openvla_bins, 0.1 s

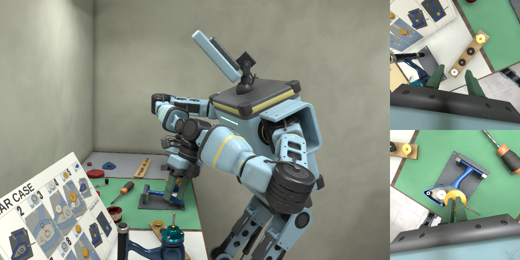R -93 191 1241, -26 96 -5, -76 -17 62, 6. L -63 197 902, -34 94 8, 59 14 79, 50. Base. Camera 540, 7 -98 -19

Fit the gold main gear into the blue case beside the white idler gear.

129 134 127 128 127 128 0 128 128 128 128 128 128 116 128 128 128
